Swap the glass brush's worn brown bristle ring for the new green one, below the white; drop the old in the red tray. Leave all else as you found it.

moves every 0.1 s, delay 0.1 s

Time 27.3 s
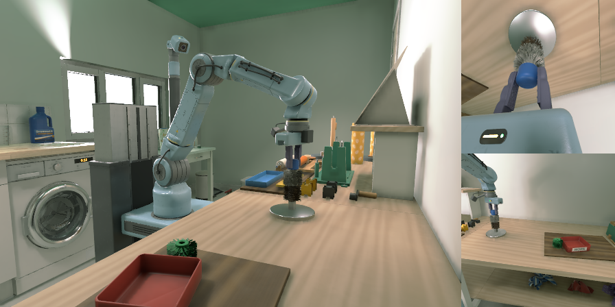C507 R548536450500600500556500583030e481460490

R494500503500449500500
R493500501500449500500
R493500500499448501500
R493500499499448501500
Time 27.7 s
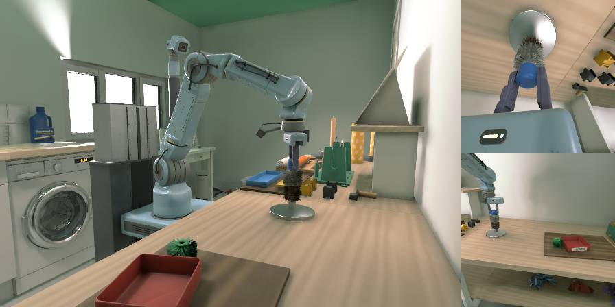C507 R545536451500600500481500598030e477459488

R494500497500449500500
R495500496500450500500
R496500495499451500500
R497500494499451500500e493501489
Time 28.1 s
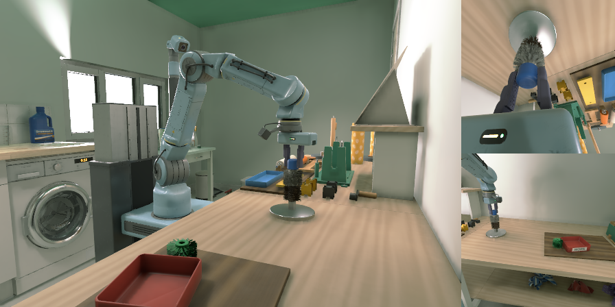C507 R543536449500600500418500557030e474459485

R498500494500451501500e493502487
R499500493500450500500
R500500493500449500500
R501500494499456501500
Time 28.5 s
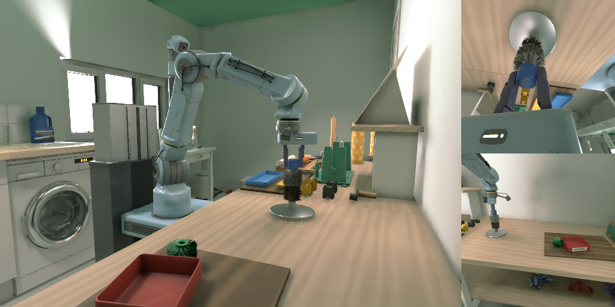C507 R542536447500600501401500485030e471460480

R502500495499464500500
R503500496500468500500
R503500496500472501500e497506487
R502500498500484501500e497505489
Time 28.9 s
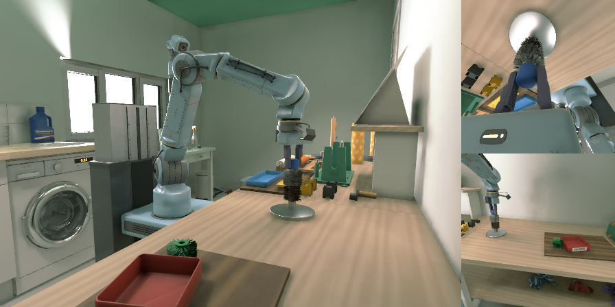C507 R543536445500600500421500439030e470462475

hold
hold
R501500500499501500511
hold
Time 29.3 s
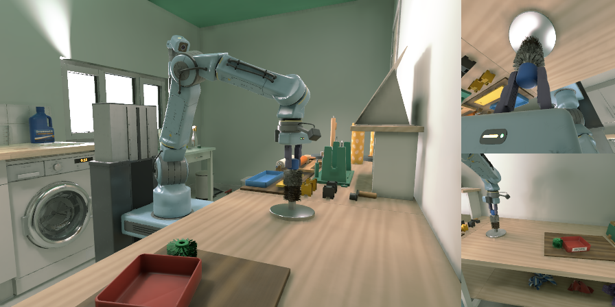C507 R543536445500600500424500435031e470462474

hold
hold
R500500500500501500500
R498500500500506500500
R496499500500514500500
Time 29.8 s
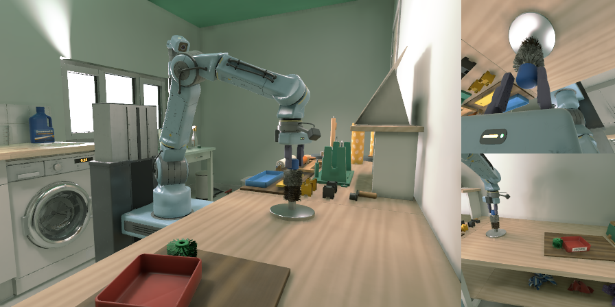C507 R543536445500600500422500437042e470462475

R496499503501530500500
R496500506501543500500
R498500509500549500500
R499500509499551499500
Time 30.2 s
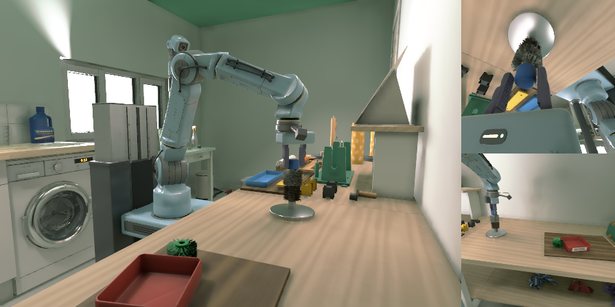C507 R541536446500600501404500473042e470461478

R501500508499551499500
R503500508500550500500
R505500508501549500500
R506500506500549499500
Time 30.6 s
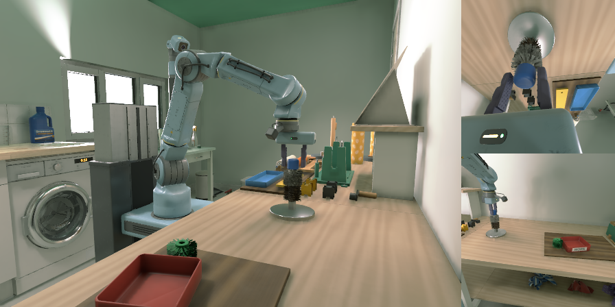C507 R542536450500600500417500556042e473459485

R506500505500551499500
R508500504500550500500
R508500502500550500500
R509501500500551500500
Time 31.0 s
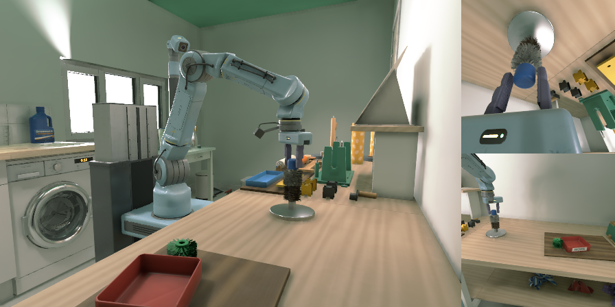C507 R545535452500600500479500598042e476459488

R509500499500552500500
R508500497500552500500
R507500496500553499500
R507500494500553499500
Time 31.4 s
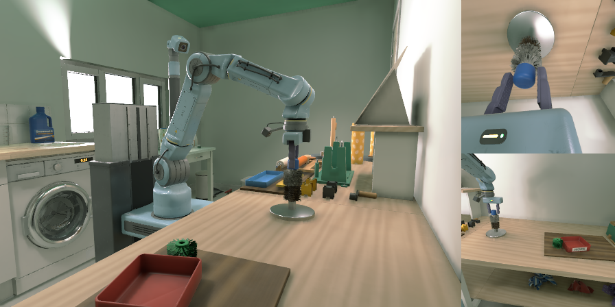C507 R549536451500600500556500583042e481460490

R505500493500553500500
R504500492501554500500
R502500491500554500500
R500500490500555500500e506503500
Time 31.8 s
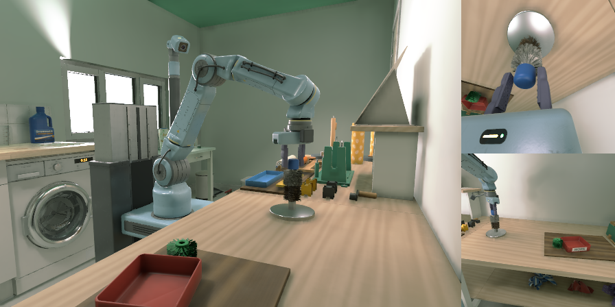C507 R551536448500600500599500515042e486462491

R498501491500555499500
R496501491500555499500
R495500493500554500500
R493500494500555500500
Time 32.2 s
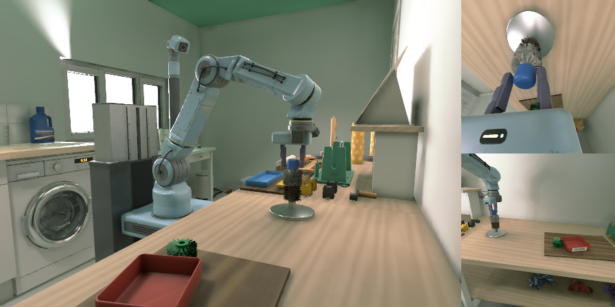C507 R550536444500600500577500436042e488462493

R492500496500555500500
R491500497500555499500
R491500499500554499500
R491500501500554500500
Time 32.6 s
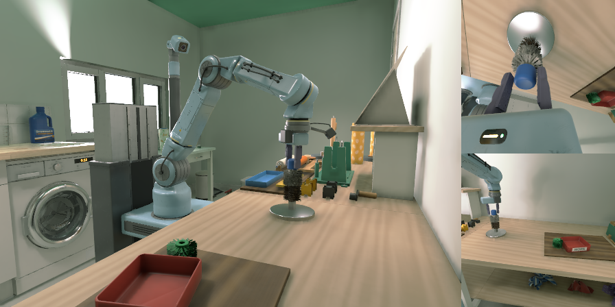C507 R546536442500600500504500400042e489462497

R492500503500553500500
R492500504500552500500
R493500505500548500500
R496501505500539500500
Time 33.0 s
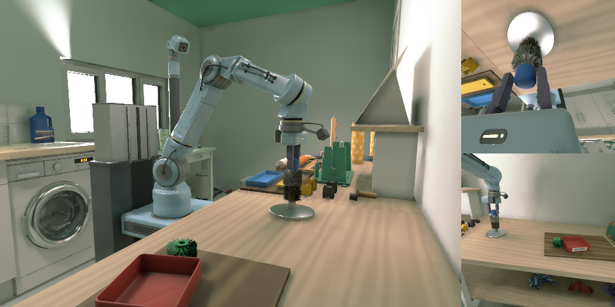C507 R543536444500600500431500428042e490461502

R499500505500525500460
R501500503500512500460e505501507
R502500502500503500462
hold
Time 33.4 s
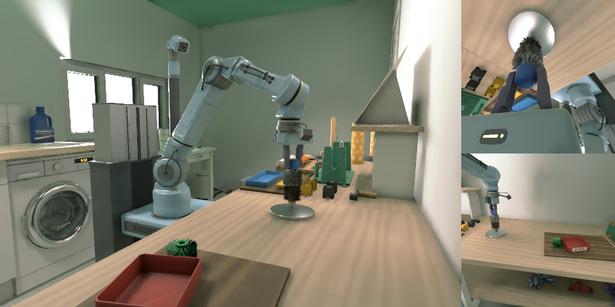C507 R543536446500600500411500454031e492461505

hold
hold
hold
R502500497500477500500
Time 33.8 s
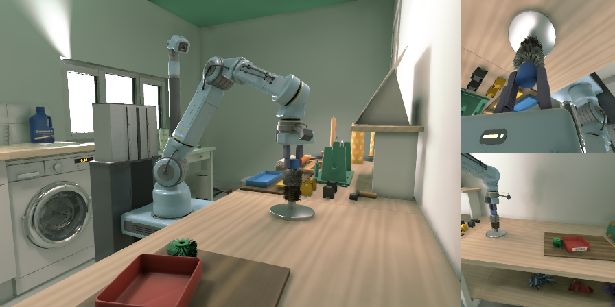C507 R543536446500600500412500453031e492461505

R504500495500454500500
R506500495500447500500
R507500496500446500500
R508500498500446500500
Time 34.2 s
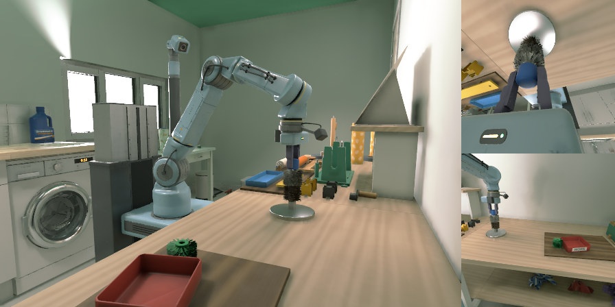C507 R544536444500600500457500410031e490462500

R508500499500445500500
R508500501500446500500
R508500503500447500500
R507500504500446500500
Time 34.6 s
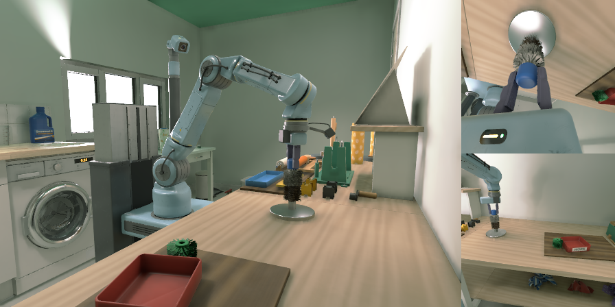C507 R547536443500600500528500404031e489462496

R506500505500446500500
R505500506500447500500
R504500507500446500500
R502500508500446500500
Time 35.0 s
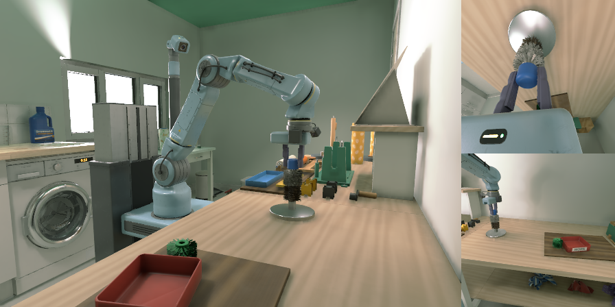C507 R550536446500600500594500465031e486462493

R500500508500447500500
R499500508500446501500
R497500507499446501500
R496500507499446500500
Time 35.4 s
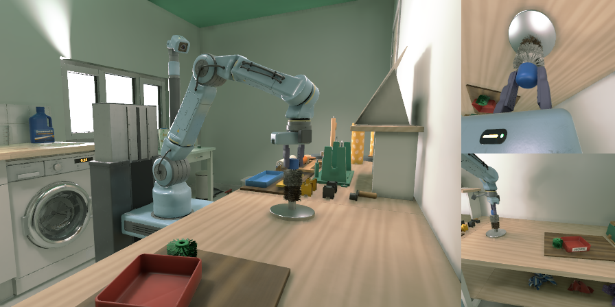C507 R550536448500600501594500535031e484461491

R495500505500448501500
R494500504500448501500
R493500503499449500500
R493500501499449500500
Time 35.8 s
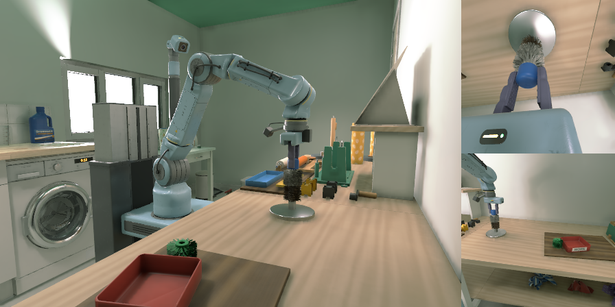C507 R547536451500600501529499596031e479459489

R493500500499449501500
R493500498499448501500
R494500497499449501500
R495500496499451500500
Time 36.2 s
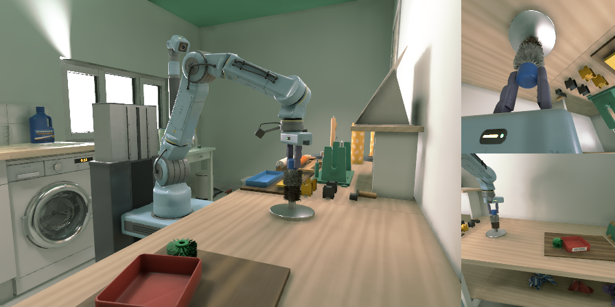C507 R544536451500600501453499588031e475459487

R495500495499450500500
R497499494499451500500e492502489
R498498493500452500500
R499498493500450500500
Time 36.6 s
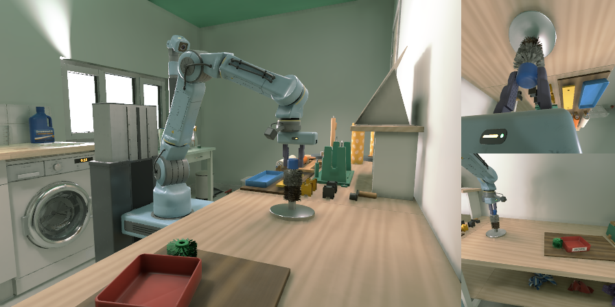C507 R542536449500600501405500532031e472460482

R500498493499450500500
R501499494500458500500
R502500496500468500500
R502500496500473500500
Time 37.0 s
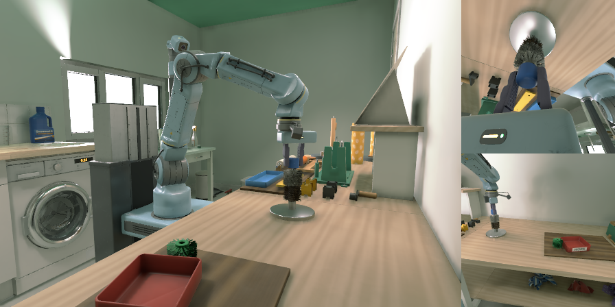C507 R543535446500600500406500465031e471461478

R502501496500474500500e498504489
R502501497500480500500e496505487
R501500498500490500500
hold
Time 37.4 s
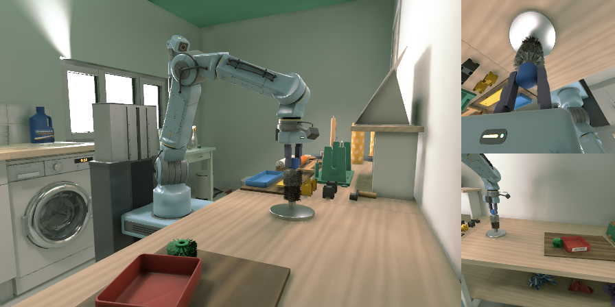C507 R543535445500600500423500436031e470462474

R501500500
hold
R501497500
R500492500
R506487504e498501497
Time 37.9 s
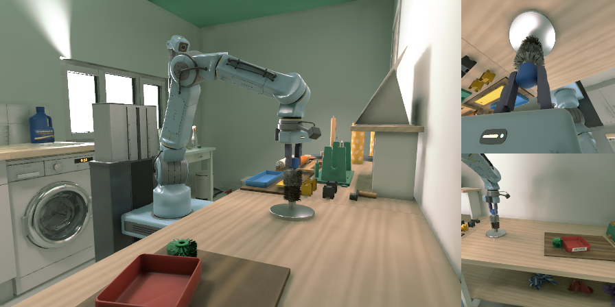C507 R543535445500600500423500436031e470462474

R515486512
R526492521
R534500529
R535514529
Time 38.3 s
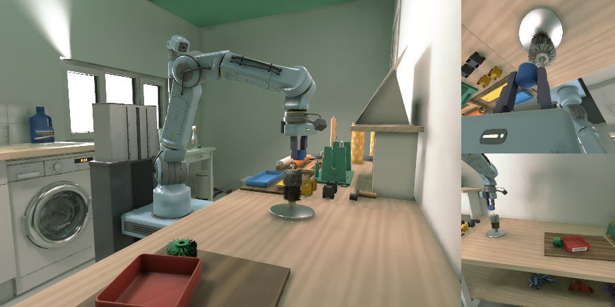C507 R551530451500600500423500436032e475464474

R529531523
R518543514
R508550506500500499500
R502553501
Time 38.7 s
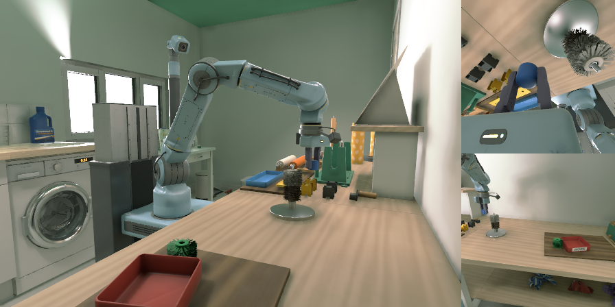C507 R562542460499600500423499436031e484469472

R500552500
R499545500
R499533500
R500519500
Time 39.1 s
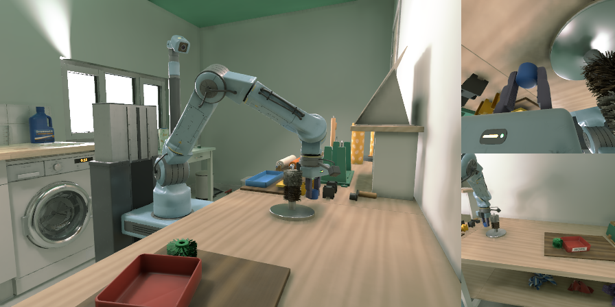C507 R562566460500600500423500436031e490476466

R500508500
hold
hold
hold
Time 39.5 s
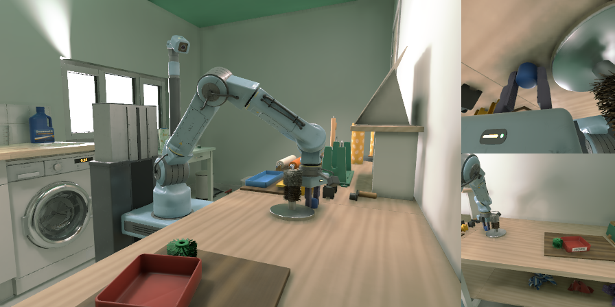C507 R562569460500600500423500436031e490477465

R500500500500500500515
hold
hold
hold
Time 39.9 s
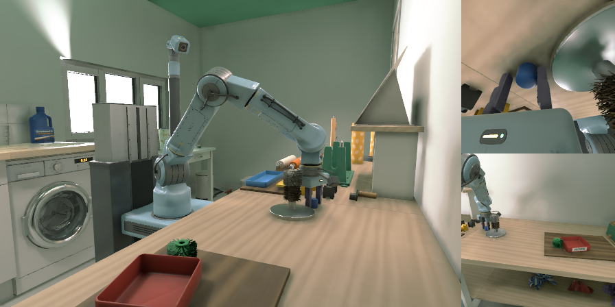C507 R562569460500600500423500436046e490477465

hold
hold
R498484499499501499522
R495467499497503498500
R494454503494507495500
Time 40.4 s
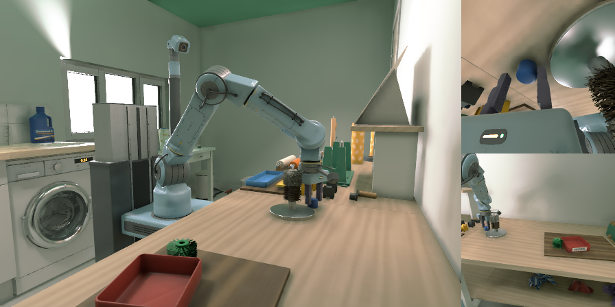C507 R561562460502600498422500438057e487473468

R495450507491511493500
R494449508489512493500e476471535
R492453507488512494500e478475534
R489461502488513494500
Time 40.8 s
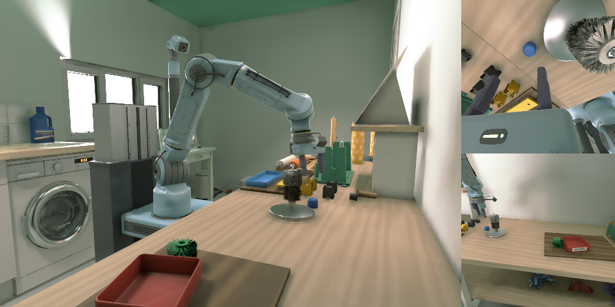C507 R558541463510598481412500452068e477461483

R485468499487513494500
R480480494487512495500
R475488490487513496500
R471496485488513497500
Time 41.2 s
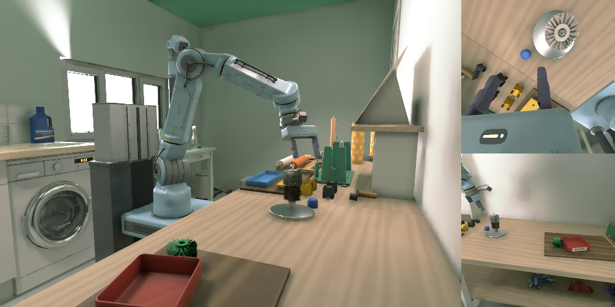C507 R551531461513592463405500468068e470455493

R470502483488512497500
R473503485489510498500
R479502489491508499500
R489501494495505499500
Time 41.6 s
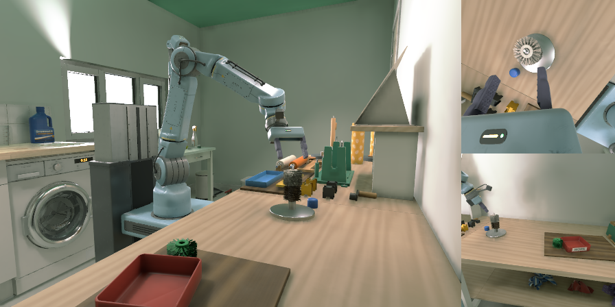C507 R538531454508583444401500486068e463452502

hold
hold
hold
R501513491500500501497
R503526482500500501494
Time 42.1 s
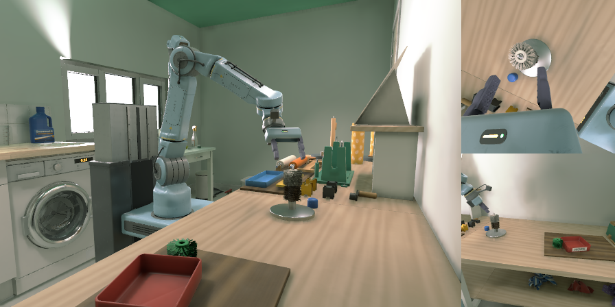C507 R537531453507582443401500488068e463451502

R504530479
R503525483500500499496
R504514490
R505504497
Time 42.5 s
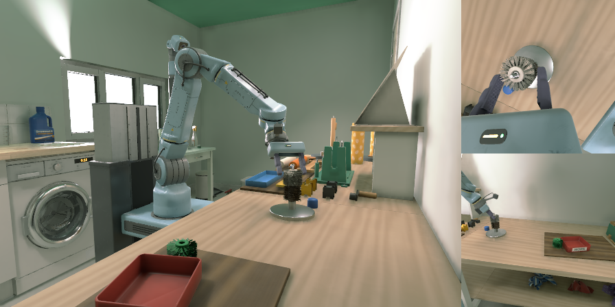C507 R538543445507582443401500489058e470455493

hold
hold
R500500500500500500460
R500500500500500500460
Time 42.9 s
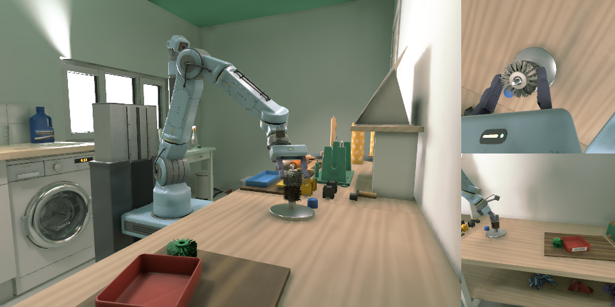C507 R539543445507582443401500488056e471455493

R500500500500500500460
R500500500500500500490
R500500500500500500490
R500500500500500500490
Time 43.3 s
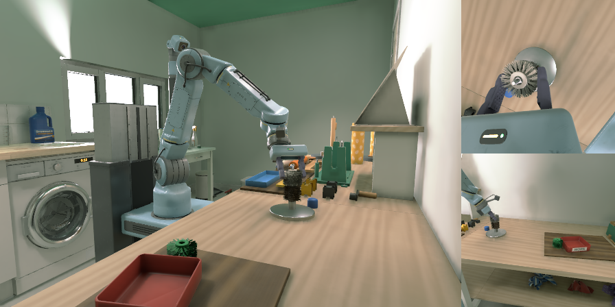C507 R540543445507582443401500488050e471455493

hold
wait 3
R500487500
R500474500
R499465501
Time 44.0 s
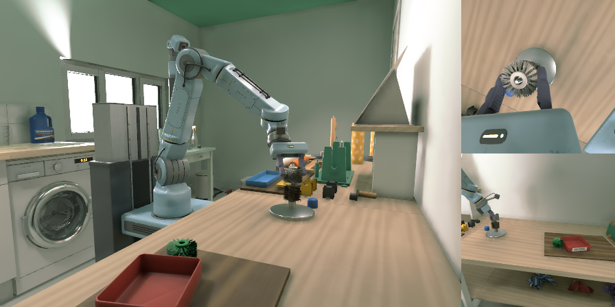C507 R540538445507582443401500488050e469454495

R498464502
R492472516
R485484531
R480494542
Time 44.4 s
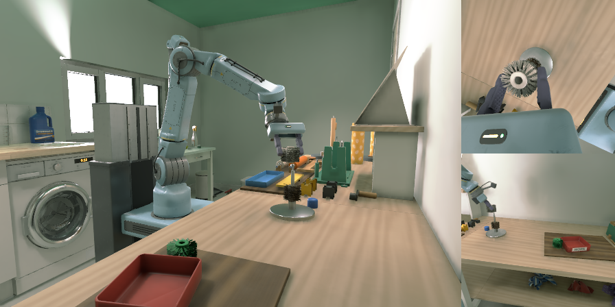C507 R536526452507582443401500488050e461451504

R478505545
R481522538
R486536529
R493547515
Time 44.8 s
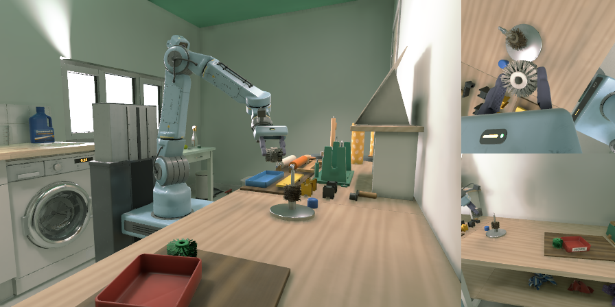C507 R528534468507582443401500488050e456449512

R497552505
R500555501
R500550501e534514468
R500540501
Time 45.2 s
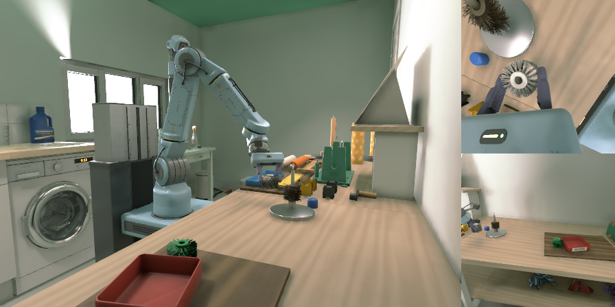C507 R527558470506582443401500488050e470454500

R500526500
R501513501
R500504500
hold
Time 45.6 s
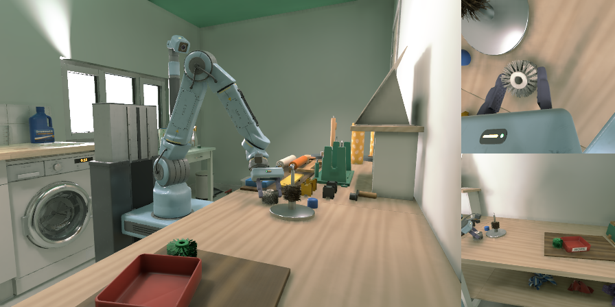C507 R527565470507582443401500488050e476456496

hold
R500500499501500500518
hold
R500500500
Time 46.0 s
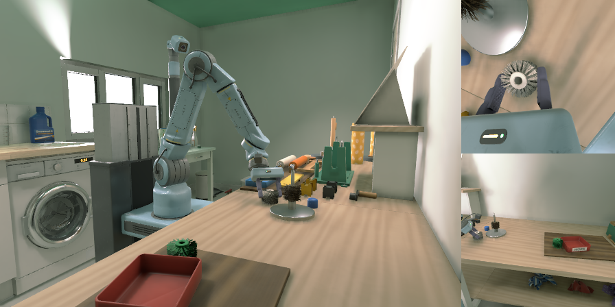C507 R527565470507582444401500488061e475456495

hold
hold
hold
R497486499
R494471498499500500500
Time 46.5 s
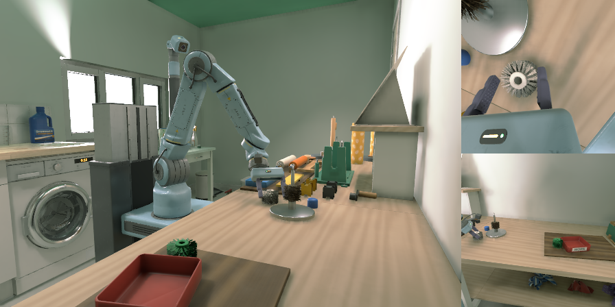C507 R527564470507582444401500488068e473455497

R497459496
R505457490
R514467477500500501500
R522479466
